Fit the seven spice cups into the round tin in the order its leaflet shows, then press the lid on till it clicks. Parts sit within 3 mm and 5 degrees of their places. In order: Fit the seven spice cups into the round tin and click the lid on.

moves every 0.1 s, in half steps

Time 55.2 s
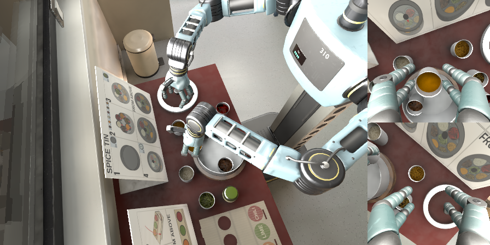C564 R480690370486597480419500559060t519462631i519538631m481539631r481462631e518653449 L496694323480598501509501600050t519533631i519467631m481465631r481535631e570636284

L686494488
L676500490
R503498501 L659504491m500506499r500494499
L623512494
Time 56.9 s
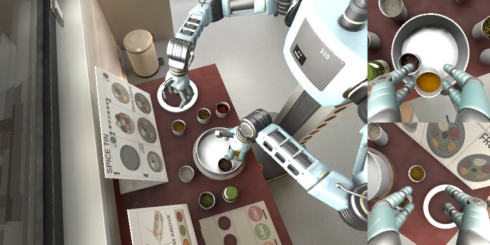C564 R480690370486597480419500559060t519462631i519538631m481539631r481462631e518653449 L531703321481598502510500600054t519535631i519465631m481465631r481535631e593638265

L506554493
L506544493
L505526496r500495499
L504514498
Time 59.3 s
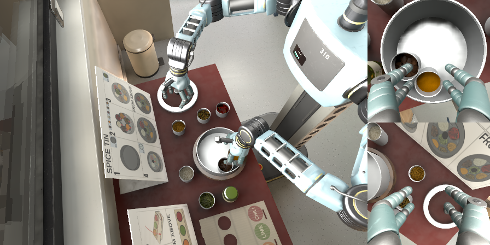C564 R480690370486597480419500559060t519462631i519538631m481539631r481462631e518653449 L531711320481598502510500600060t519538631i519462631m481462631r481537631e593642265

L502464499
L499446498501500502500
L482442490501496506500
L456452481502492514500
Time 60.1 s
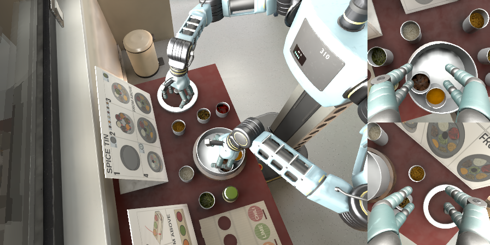C564 R480690369486597480419500559060t519462631i519538631m481539631r481462631e518653449 L515700314466594500500500600060t519538631i519462631m481462631r481538631e593639265

L354494440496474548500
L364496443495476546500
L389498454494480540500
L421504466496486530500
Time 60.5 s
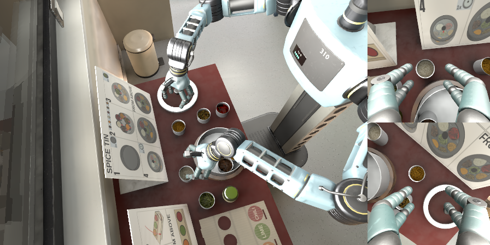C564 R480690370486597480419500559060t519462631i519538631m481539631r481462631e518653449 L492699304445583493487500599060t519538631i519462631m481462631r481538631e587641268

L451506479497490521500
hold
L492504497
hold
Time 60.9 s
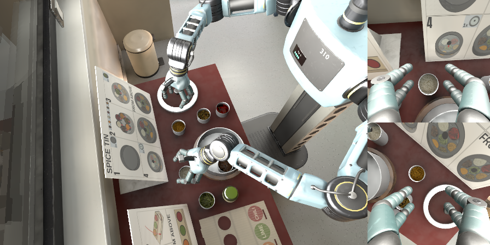C564 R480690369486597480419500559060t519462631i519538631m481539631r481462631e518653449 L486700301439578489483500598060t519538631i519462631m481462631r481538631e585643270

hold
hold
L503510501t500504500i500496500m500496500r500505500
L503522501
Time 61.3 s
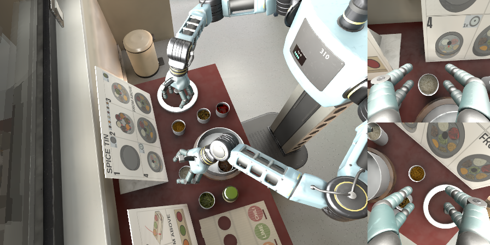C564 R480690370486597480419500559060t519462631i519538631m481539631r481462631e518653449 L486701301438578489482500598061t519539631i519461631m481461631r481539631e585643270

L503544501i500496500r500504500
L503560501
L503560501
L503550501
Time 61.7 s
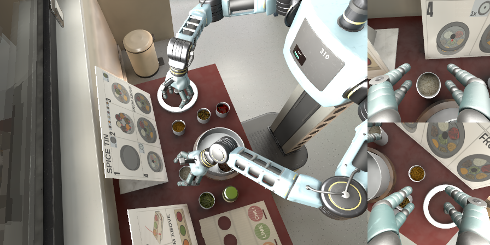C564 R480690370486597480419500559060t519462631i519538631m481539631r481462631e518653449 L486709301438578489482500598068t519542631i519458631m481458631r481542631e584647271

L503530501
hold
hold
hold
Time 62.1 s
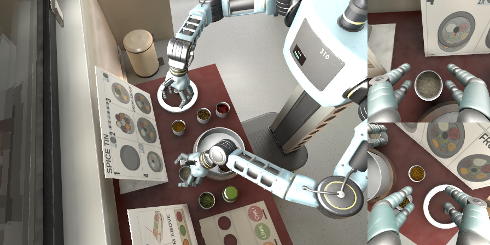C564 R480690370486597480419500559060t519462631i519538631m481539631r481462631e518653449 L486713301438578489482500598068t519542631i519458631m481458631r481542631e584649271

hold
L503498501t500496500i500505500m500505500r500495500
hold
Lt500496500i500505500m500505500
Lt500495500i500505500m500505500r500495500
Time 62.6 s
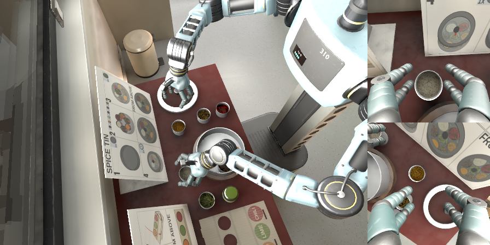C564 R480690370486597480419500559060t519462631i519538631m481539631r481462631e518653449 L486713301438578489482500598061t519539631i519462631m481462631r481538631e584649271

Lt500495500i500505500m500505500r500495500
Lt500499500i500502500m500502500r500498500
Lt500493499i500511499m500512499r500489499
L503496501t500487498i500521496m500522496r500478496
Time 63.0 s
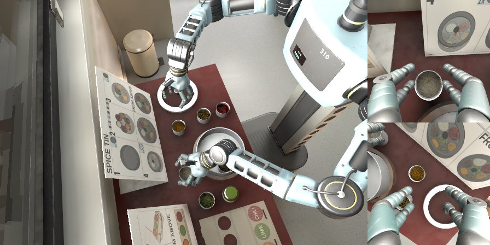C564 R480690370486597480419500559060t519462631i519538631m481539631r481462631e518653449 L486713301438578489482500598047t519533631i519469631m481466631r481535631e584649271

L503488501t500484497i500524494m500526494r500474494
L503472501t500504501i500494501m500501500r500499500
L503444501t500509501
L503420503
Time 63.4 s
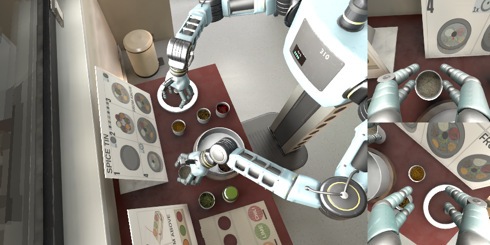C564 R480690369486597480419500559060t519462631i519538631m481539631r481462631e518653449 L486708301438578489482500598043t519531631i519472631m481465631r481535631e585647270

L511408506500496500500t500504500i500492501r500497499
L523408512500490500500e504460494
Re500504496 L549430526500478500500m500503500r500496499e506466493
L576452540499468498500
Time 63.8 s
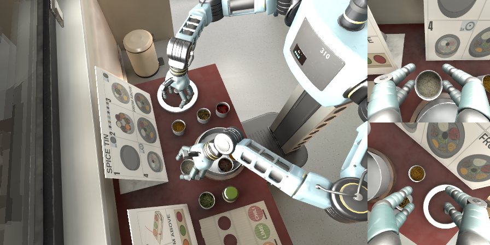C564 R480690369486597480419500559060t519462631i519538631m481539631r481462631e518652449 L489695303438578486478500598049t519533631i519467631m481465631r481535631e586641269

L596478551499458498500m500504500r500496500
L604492554499454498500r500496500
L590508547500460500500m500505499r500495500
L567518535500470500500
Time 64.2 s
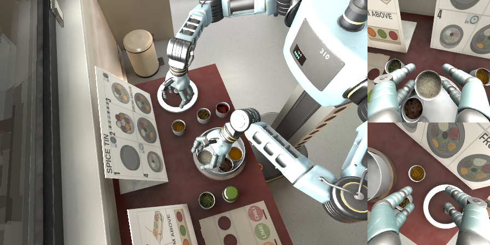C564 R480690370486597480419500559060t519462631i519538631m481539631r481462631e518653449 L505693311443578472455500589050t519533631i519467631m481465631r481535631e586640269

L540518521m500505499
L520512511m500506499
L509504505499496498500r500494499
hold
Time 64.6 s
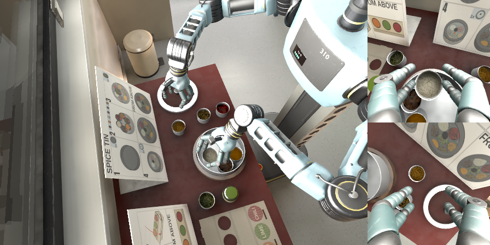C564 R480690369486597480419500559060t519462631i519538631m481539631r481462631e518653449 L509695313445578469450500587050t519533631i519467631m481465631r481535631e585642270

L503500501
Lm500506499r500493499
hold
Lm500507499
Lm500507500
L503500501m500508500r500493499
Lr500492499
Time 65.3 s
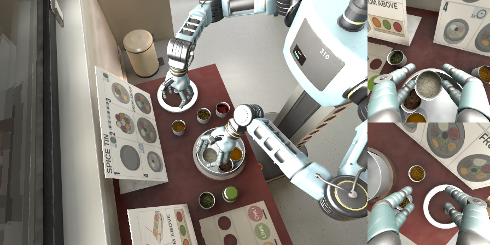C564 R480690370486597480419500559060t519462631i519538631m481539631r481462631e518653449 L509695313446578468450500586050t519533631i519467631m481465631r481535631e584642270

hold
Lm500508499
hold
Lm500509499
L502502499t500502500i500498500m500507499r500493500
L502508499
